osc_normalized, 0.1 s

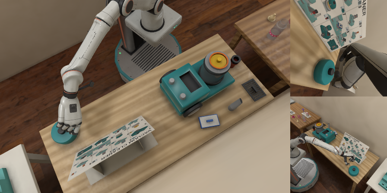R 243 -852 127, -27 -56 -78, 91 -42 -1, 28, tips 23 32 155, 23 101 157, 9 62 105, -14 57 93, -30 55 84. Base. Camera 715 -697 1133, -26 22 -94, 73 69 -4

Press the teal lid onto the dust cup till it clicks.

[-0.049, -0.106, -0.033, -0.003, 0.002, -0.034, 0.58, 0.000, 0.000, 0.000, 0.000, 0.000, 0.000, 0.000, 0.000, 0.000, 0.000, 0.000, 0.000, 0.000, 0.000, 0.000, 0.000, 0.000, 0.000]
